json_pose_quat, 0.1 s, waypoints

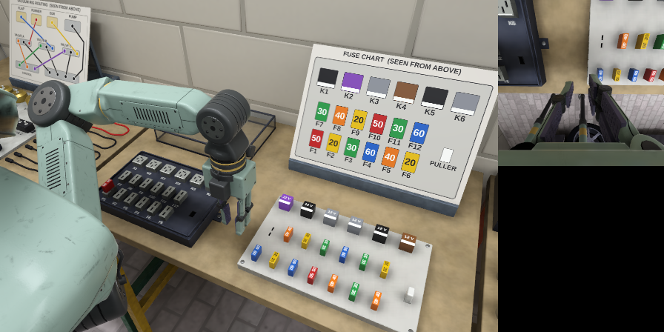R 497 -120 99, -1 0 -100, 2 -100 0, 26. Base. Camera 80 -411 675, 65 39 -65, 47 -88 -5
{"arm": {"position": [0.497, -0.120, 0.099], "rotation": [0.002, -1.000, -0.009, 0.004], "gripper": 0.026}, "base": [0.000, 0.000, 0.000]}

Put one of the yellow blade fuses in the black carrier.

{"arm": {"position": [0.494, -0.155, 0.099], "rotation": [0.000, -1.000, -0.006, 0.004]}}
